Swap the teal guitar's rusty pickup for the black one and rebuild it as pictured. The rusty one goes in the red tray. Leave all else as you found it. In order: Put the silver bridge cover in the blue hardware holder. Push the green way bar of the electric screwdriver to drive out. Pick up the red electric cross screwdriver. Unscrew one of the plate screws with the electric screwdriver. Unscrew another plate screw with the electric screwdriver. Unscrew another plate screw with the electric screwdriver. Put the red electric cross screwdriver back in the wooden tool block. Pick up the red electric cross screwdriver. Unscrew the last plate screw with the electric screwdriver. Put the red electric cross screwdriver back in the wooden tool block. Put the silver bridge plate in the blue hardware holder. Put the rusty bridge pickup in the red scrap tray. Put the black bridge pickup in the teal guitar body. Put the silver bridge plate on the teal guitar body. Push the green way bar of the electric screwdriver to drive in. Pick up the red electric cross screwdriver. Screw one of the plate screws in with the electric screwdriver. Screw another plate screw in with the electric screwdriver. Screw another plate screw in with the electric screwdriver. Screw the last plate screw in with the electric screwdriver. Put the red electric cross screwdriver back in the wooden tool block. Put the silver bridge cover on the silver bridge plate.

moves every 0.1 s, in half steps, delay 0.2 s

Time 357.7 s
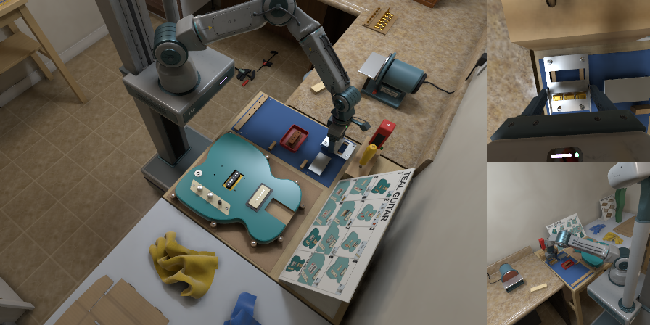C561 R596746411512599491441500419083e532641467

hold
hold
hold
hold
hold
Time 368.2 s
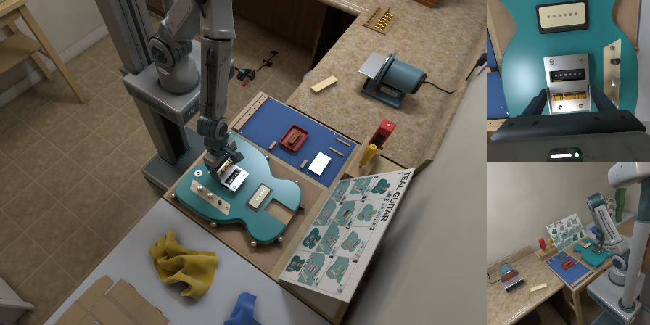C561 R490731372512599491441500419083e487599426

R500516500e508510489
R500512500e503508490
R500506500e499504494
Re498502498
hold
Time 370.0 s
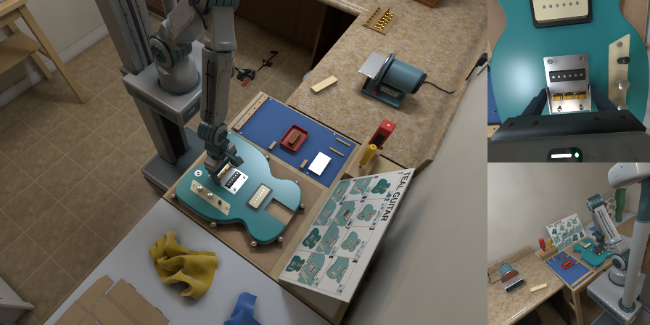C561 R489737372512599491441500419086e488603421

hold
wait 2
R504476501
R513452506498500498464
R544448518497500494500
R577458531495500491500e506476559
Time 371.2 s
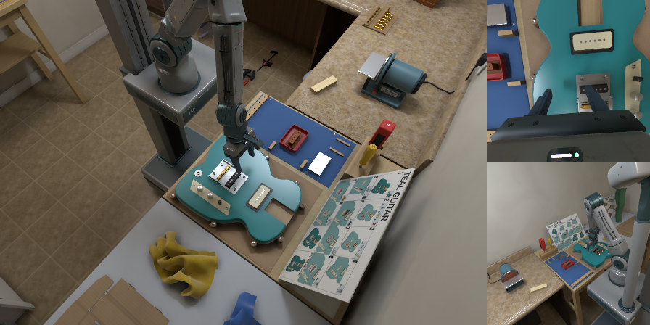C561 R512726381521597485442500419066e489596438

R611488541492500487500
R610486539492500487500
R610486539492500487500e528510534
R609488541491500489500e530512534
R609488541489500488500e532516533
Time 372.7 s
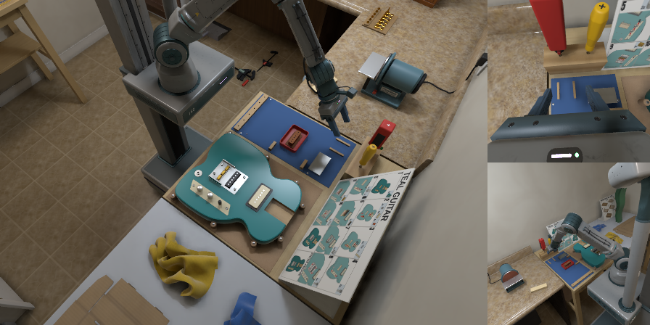C561 R599717409549580465442500419066e519618475

R523498483
R507498493
hold
hold
hold
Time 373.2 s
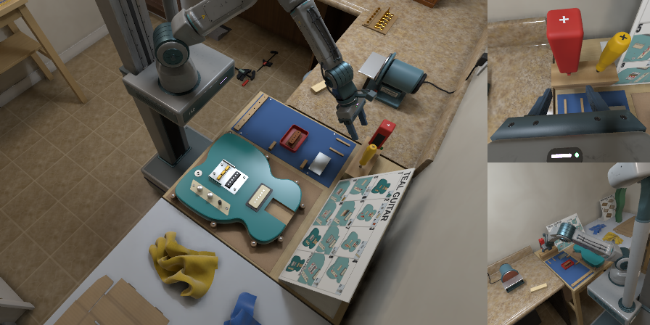C561 R608717405550579464442500419066e523624476

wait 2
R507512493497500494460e504504486
R514526486493502489460e505502464
R517532482491502489460e502496442
R514530484491502491490e494488412
R512522487493502491500e488484395
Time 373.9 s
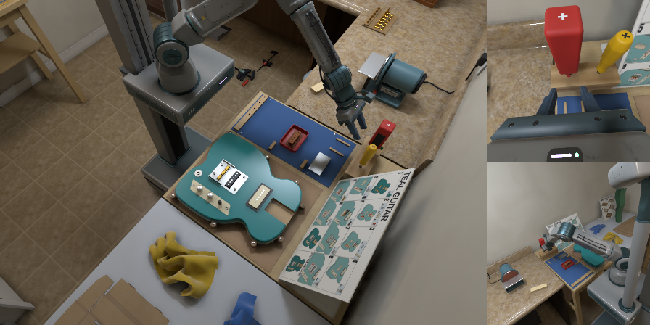C561 R610721403553575462441500419021e523624469

R518508488e493496430
R520500489499500496500e505510480
R517504490
R517500490
R509498491
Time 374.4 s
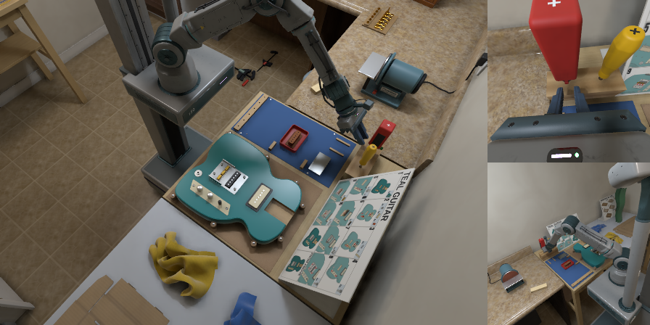C561 R614725400557571458440500420020e523625457

R504498499
hold
R498500498500500500480
R500500500
hold
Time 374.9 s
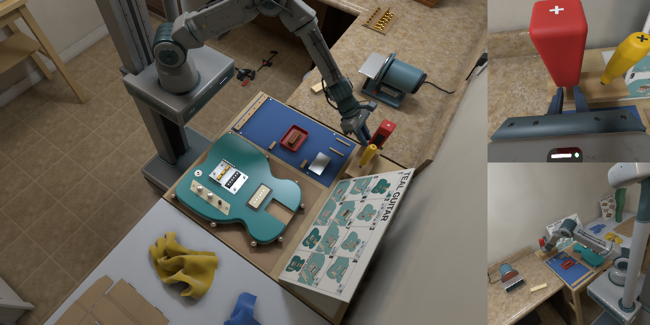C561 R616725398557571458440500420015e525626459

hold
hold
hold
R494500503
R489500507
R485500508
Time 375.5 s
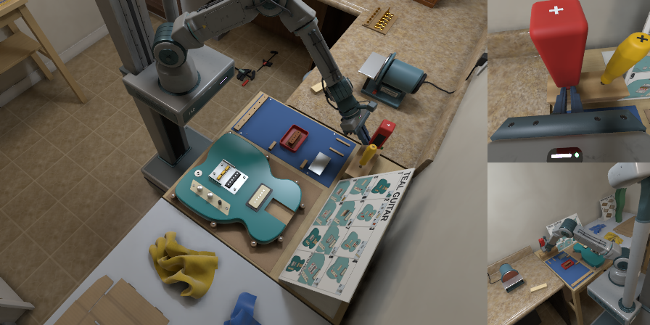C561 R616725399557570458441500420007e524626458

R485500510500500500513
R489498507
hold
hold
hold
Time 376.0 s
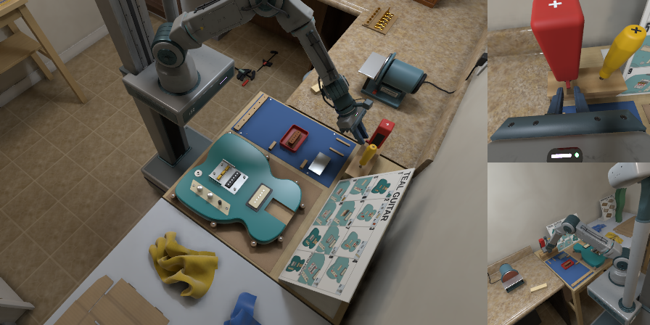C561 R613724401557570458441500420020e522622454

hold
R491490505503500505540
R485478508505500507540e513510599
R495474509509500511532e522538618
R502476500512500516500e527556597
R509480495512500518500
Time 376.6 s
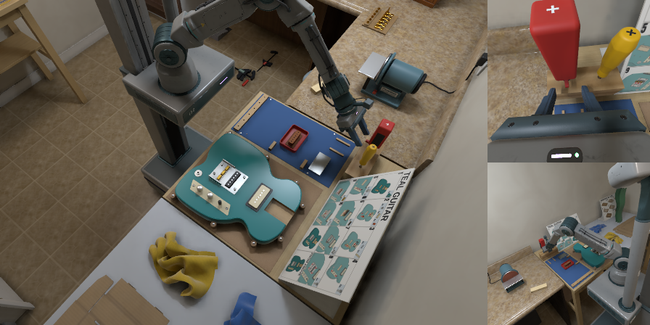C561 R612721402554574461441501419065e524626469

R509476493513500520500
R510476487517500524500
R514474486519500527500
R516476484519500527500
R523482479515500520500
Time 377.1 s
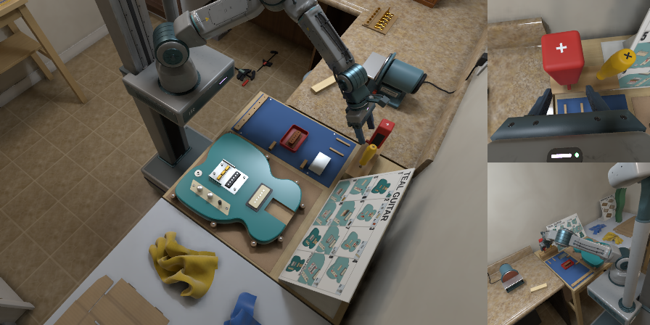C561 R614715400540587471441500419066e530636472

R528488473510500514500
R530496476505500507500
R527498479
R518500488
hold
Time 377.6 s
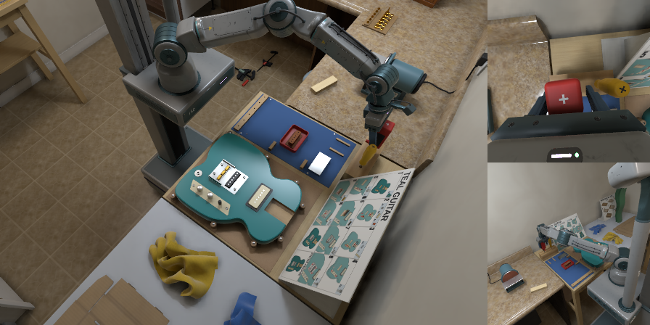C561 R621712394527594480440500420066e534647456

hold
R500498502500500500460
R500498500500500500460
R500500500500500500460
R497500495500500500490
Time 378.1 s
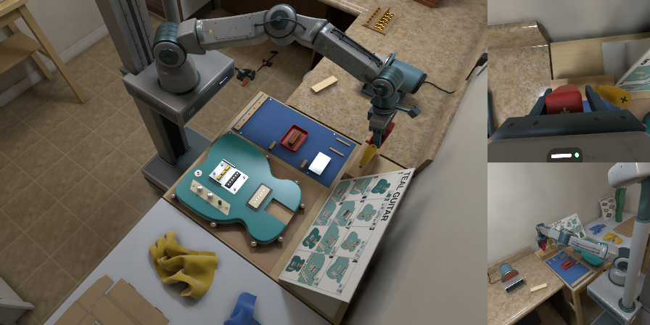C561 R623712394528594480441500420042e534648455

R497500495498500502490
R496500497498500502490
hold
hold
hold
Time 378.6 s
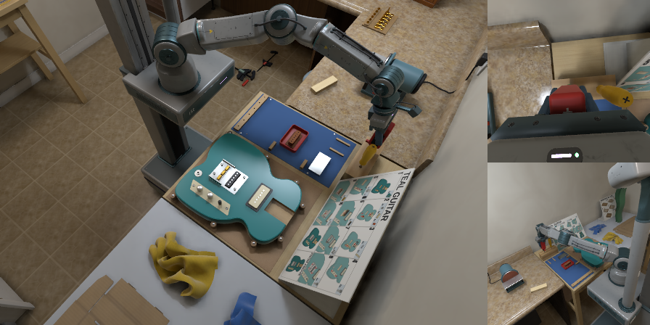C561 R623712394528594480441501419042e534648455

hold
R497476495
R497452495
R495422495
R492414499
R474422511e484454530
R450440528e479436568
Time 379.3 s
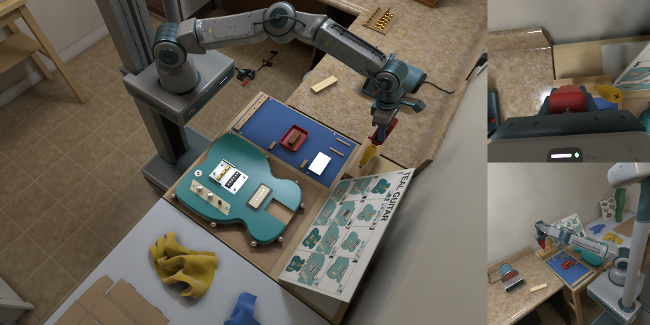C561 R623700394528594480441501419042e532643454

R424462542
R408478542
R396490520
R392492495
R393496473e455440516
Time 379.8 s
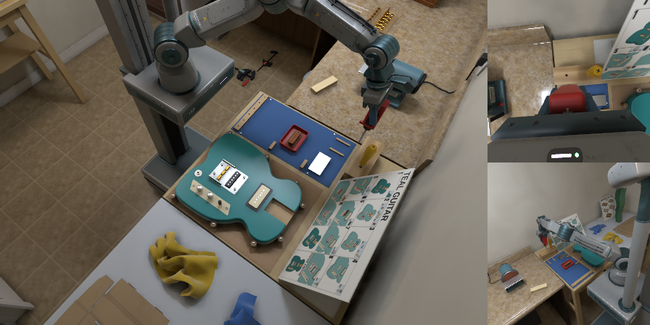C561 R606691401528594479441500419042e522623473

R394496461e460448501
R397496458e459452490
R397496458e458454484
R397498458502500500500e458456480
R397496458
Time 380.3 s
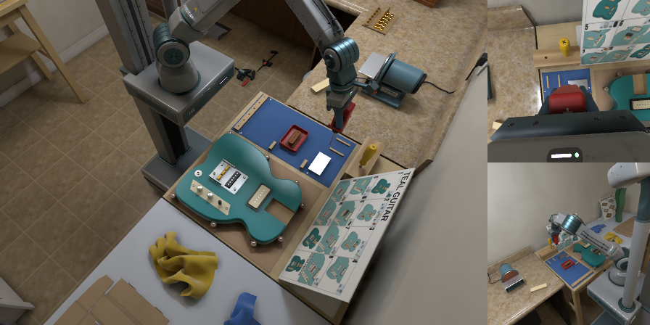C561 R579691394528594479441500419042e511609473

R397496458500500502500
R397496458
R398496460e460468470
R399496458e462470471
R399498458502498500500e460472466
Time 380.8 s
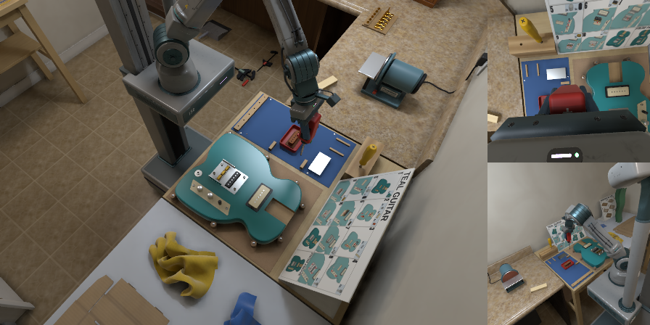C561 R552690383527594480441500419042e499598466

R399498458
R397496458
R398498460500500502500
R404506463
R415516468e482496467
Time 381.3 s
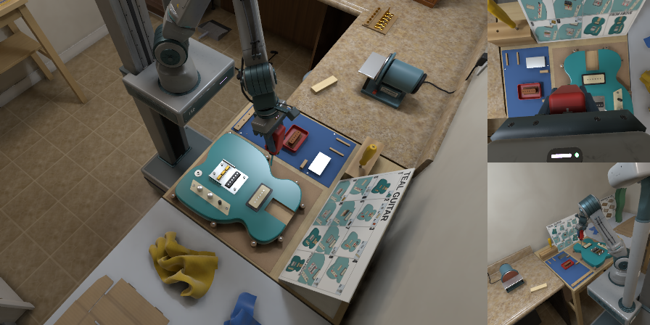C561 R525690372527594481442500419042e488591457

R444528482
R473532494
R492522501
hold
hold
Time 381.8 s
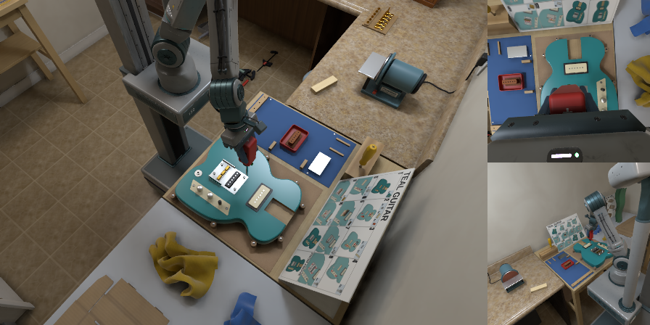C561 R509696366527594481442500419042e486591450

hold
hold
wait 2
R495500503
R491500507
R491500507
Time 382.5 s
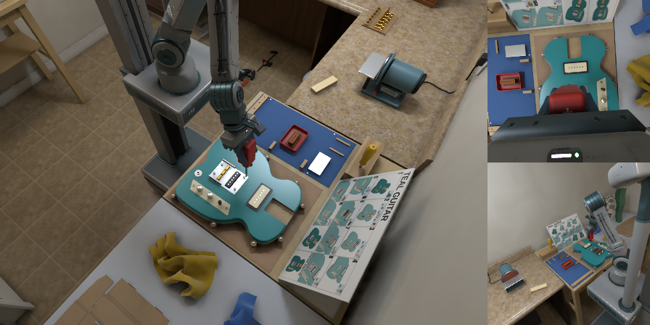C561 R509696367527594481442500419042e486591450

R494502503
R498508502
R500512500
R500512500
R500512500
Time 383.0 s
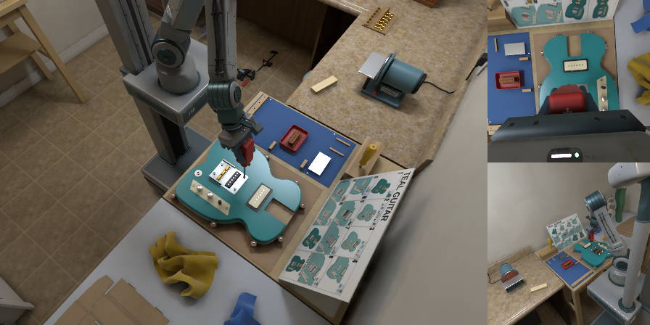C561 R508698368526594481442500419042e485591450

R500510500
R500512500
hold
hold
R502514500
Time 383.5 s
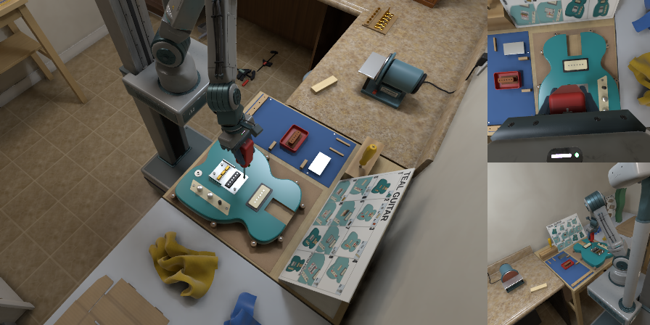C561 R508699368527594481442500419042e486591449

hold
R502514500
hold
R500514500
R500514500
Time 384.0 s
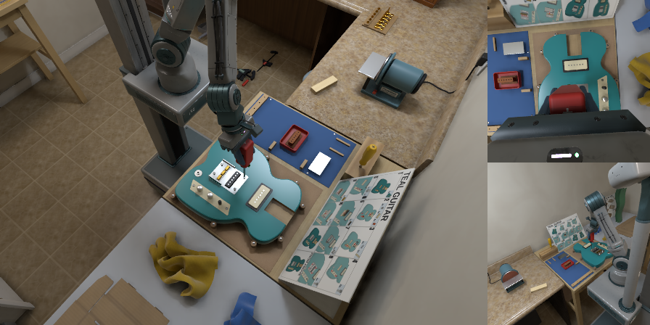C561 R508699368527594481442500419042e486591449

R502514500
R502514500
R502514500
hold
R502514500
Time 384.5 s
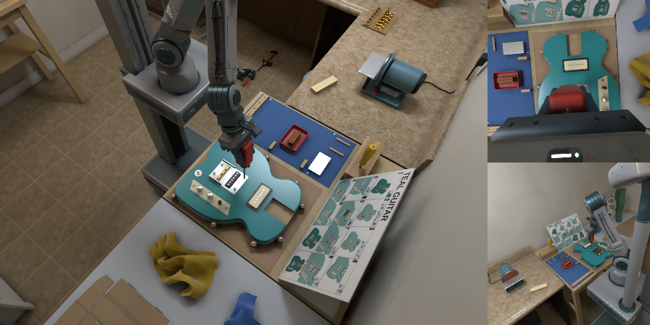C561 R508700368527594481442500419042e486591449

R502514500
hold
R500514500
hold
R502514500
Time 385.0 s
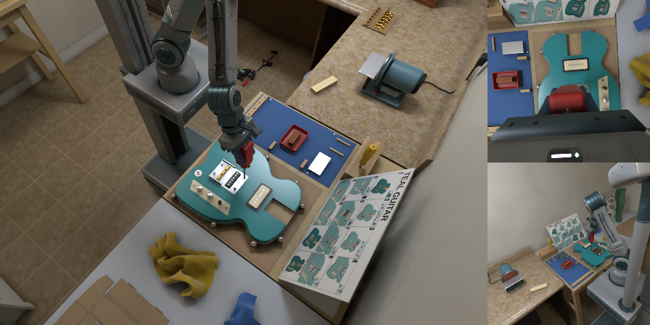C561 R508701368527594481442500419042e486592448

hold
R502514500
hold
hold
hold
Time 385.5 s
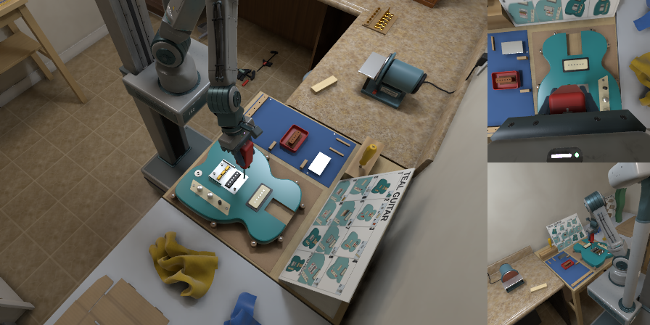C561 R508701368527594481442500419042e486592448

hold
hold
hold
hold
hold
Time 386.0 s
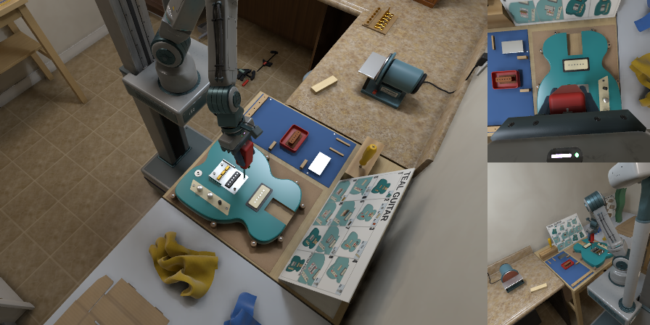C561 R508701368527594481443500418042e486592448

hold
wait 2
R500510498
R502504498500502500500
R502500498502496502500
R502496498502490502500
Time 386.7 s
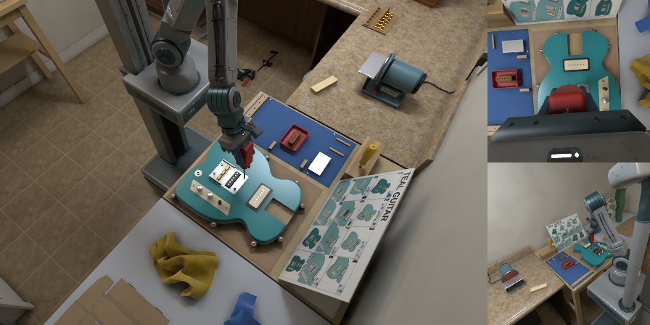C561 R508701368527594481444500417042e486592448

R500490500500486500500
R496474497
R491462489e491492507
R479472465500508500500e505504491
R465490445500514500500e516514470
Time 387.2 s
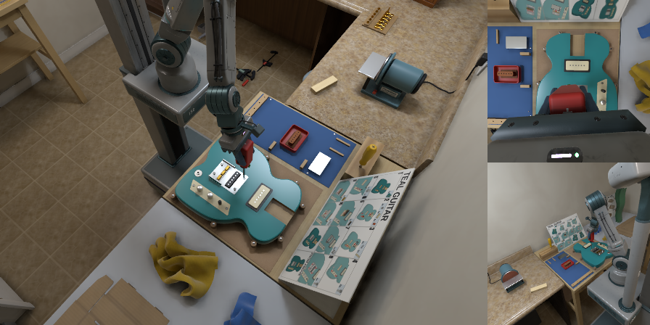C561 R507697367528595484450500414042e484591448

R465502445500514500500
R473502460500510500500
R487500480
R495498493
hold
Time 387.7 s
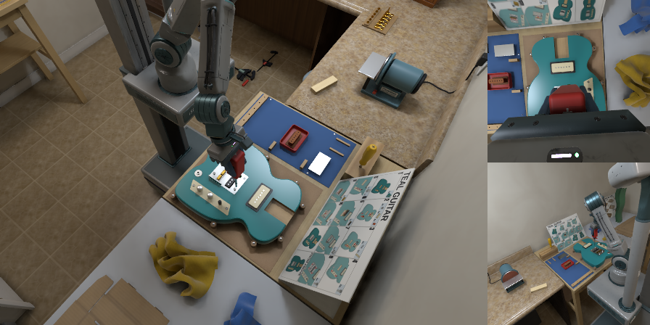C561 R501696356526595482442500419042e487594441

hold
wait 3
R497502504
R495506505
R495510503
R496512501
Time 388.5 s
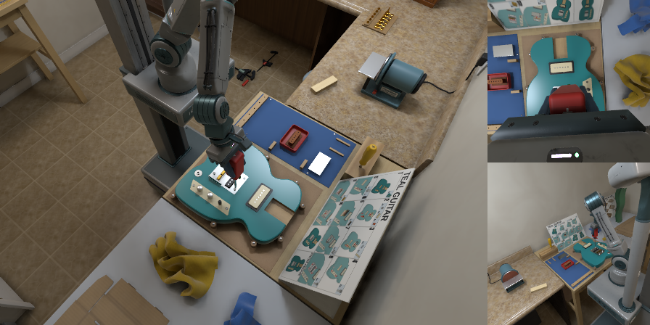C561 R500697356526595481442500419042e487594441

R498514500
R500512500
R502514500
R502514500
hold
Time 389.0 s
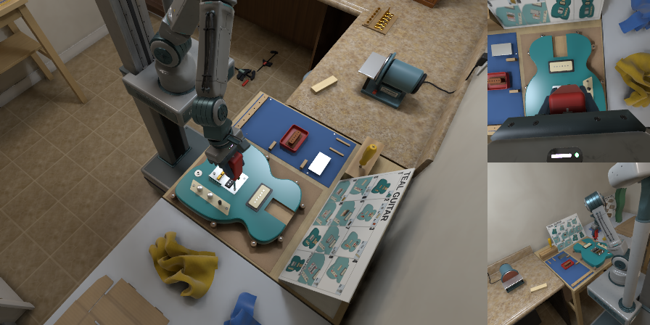C561 R500699356527595481442500419042e487594440

R502516500
hold
R502516500
hold
R500516500
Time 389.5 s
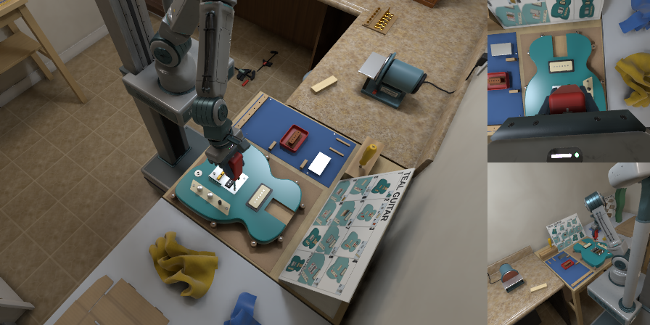C561 R500699356526595481442500419042e488594440

R500516500
R502516500
R502516500
R502516500
hold
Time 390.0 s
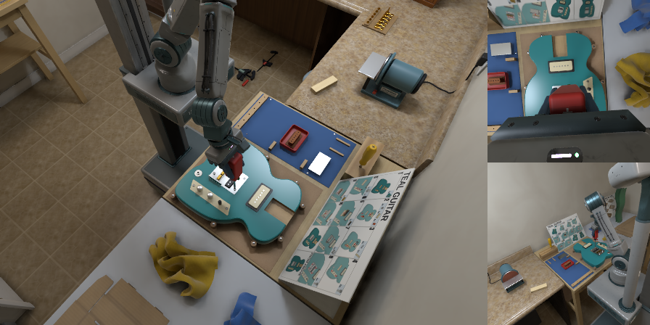C561 R500700356526595481442500419042e488594440

R500516500
hold
R502516500
R502516498
hold
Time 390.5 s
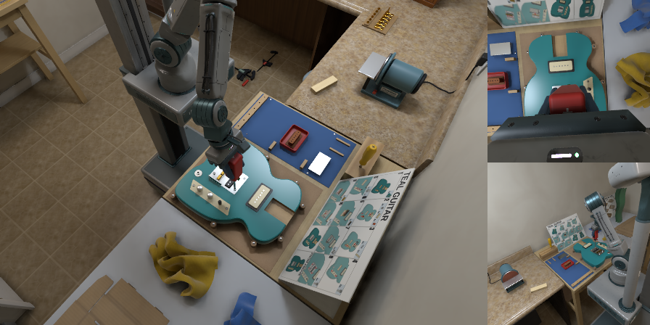C561 R500700356527595481442500419042e488594439

R502516500
R502516500
hold
R502516498
hold
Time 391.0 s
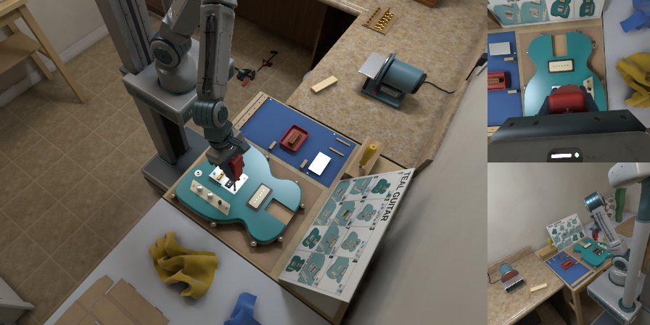C561 R500701356526595481442500419042e488595439

hold
R502514500
hold
hold
hold
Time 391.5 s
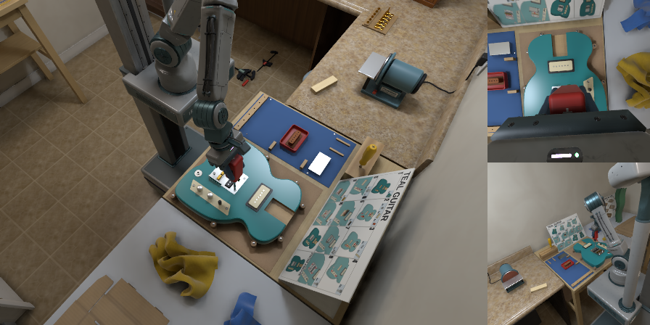C561 R500701356527595481442500418041e488595439

hold
hold
hold
hold
hold
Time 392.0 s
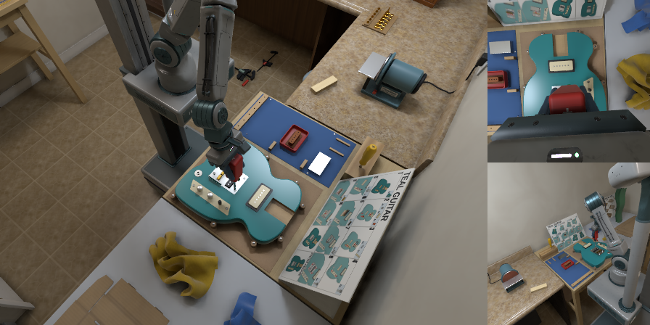C561 R500701356527595482444500417042e488595439

R500510500
R500506500500502500500
R500500500500496500500
R500496500500490500500
R500490502500486500500
R497474504500490500500
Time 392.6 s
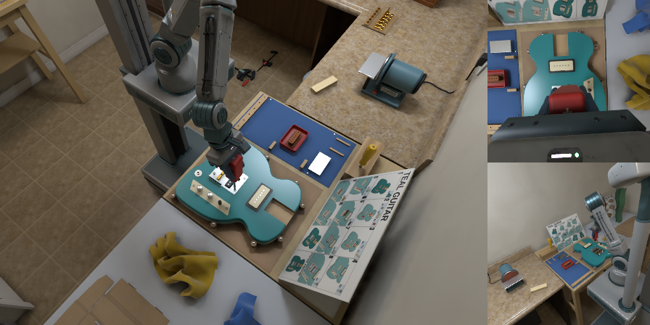C561 R500701356528595483447500415042e487595438

R491464509
R468472526500504500500e474478531
R445490545500510500500
R434500554500512500500
R434502554502510500500
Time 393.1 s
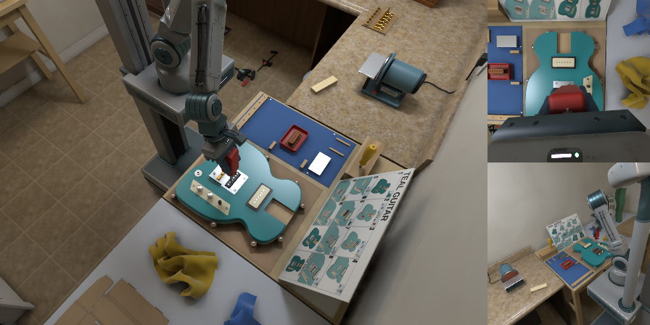C561 R494696361528595483447500415042e480590444

R448502541502508500500
R464500527500506500500
R482500514
hold
hold
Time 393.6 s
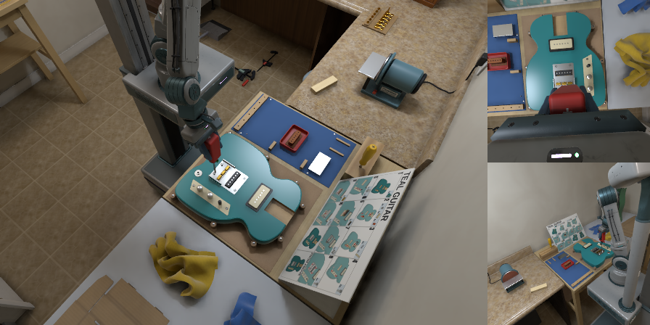C561 R482696371527594481442500419042e468584449

hold
hold
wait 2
R496502501
R493506505
R494510503
